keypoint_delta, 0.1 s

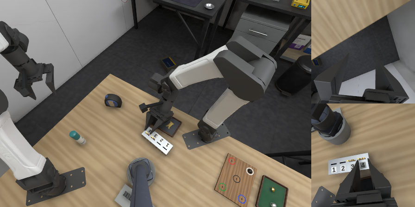R -28 591 242, -38 77 -52, -77 5 64, 25. L -456 523 366, 2 100 -4, -96 1 -29, 75. Camera 631, 0 85 53, 100 0 0

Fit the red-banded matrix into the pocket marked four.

R500499501501499499501499499 L500500500
